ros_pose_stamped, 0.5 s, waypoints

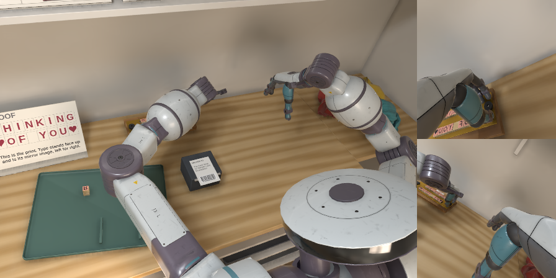R 720 -282 246, 0 0 -100, 100 0 0, 119, tips 21 -14 152, 30 130 154, 6 130 155. L 953 -24 48, 1 -1 -100, -99 -17 -1, 28, tips 21 -34 153, 34 -82 154, 9 -82 154. Base. Camera -13 418 1018, 60 -35 -72, -39 -91 12
right_pose: {position: {x: 0.7198, y: -0.2820, z: 0.2459}, orientation: {x: 0.707, y: 0.707, z: -0.001, w: 0.000}}
right_gripper: {position: 0.1190}
right_thumb: {thumb_x: 0.0213, thumb_y: -0.0136, thumb_z: 0.1519}
right_index: {index_x: 0.0300, index_y: 0.1296, index_z: 0.1536}
right_middle: {middle_x: 0.0057, middle_y: 0.1303, middle_z: 0.1545}
left_pose: {position: {x: 0.9527, y: -0.0243, z: 0.0485}, orientation: {x: 0.764, y: -0.645, z: 0.009, w: 0.000}}
left_gripper: {position: 0.0280}
left_thumb: {thumb_x: 0.0213, thumb_y: -0.0335, thumb_z: 0.1534}
left_index: {index_x: 0.0339, index_y: -0.0819, index_z: 0.1542}
left_middle: {middle_x: 0.0092, middle_y: -0.0819, middle_z: 0.1539}
base: {forward: 0.0000, left: 0.0000, turn_left: 0.000}

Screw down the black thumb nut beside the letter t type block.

right_pose: {position: {x: 0.7199, y: -0.2822, z: 0.2455}, orientation: {x: 0.707, y: 0.707, z: 0.000, w: 0.000}}
right_index: {index_x: 0.0300, index_y: 0.1295, index_z: 0.1536}
right_middle: {middle_x: 0.0057, middle_y: 0.1302, middle_z: 0.1545}
left_pose: {position: {x: 0.9536, y: -0.0257, z: 0.0480}, orientation: {x: 0.978, y: -0.209, z: 0.003, w: -0.009}}
left_gripper: {position: 0.0283}
left_thumb: {thumb_x: 0.0216, thumb_y: -0.0342, thumb_z: 0.1535}
left_index: {index_x: 0.0338, index_y: -0.0812, index_z: 0.1543}
left_middle: {middle_x: 0.0092, middle_y: -0.0807, middle_z: 0.1539}
base: {forward: 0.0002, left: -0.0002, turn_left: 0.000}
